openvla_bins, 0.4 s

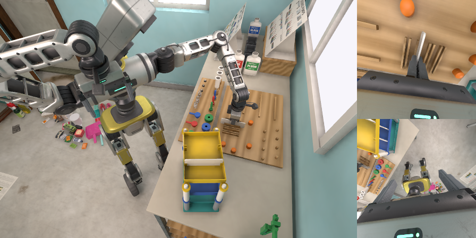R -198 -44 593, 4 62 78, -85 43 -30, 110. L 303 16 1098, 4 62 78, -31 76 -58, 3. Base. Camera 929, -4 -62 -78

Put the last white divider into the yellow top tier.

128 128 128 128 128 128 255 128 124 124 128 128 128 0 128 128 128
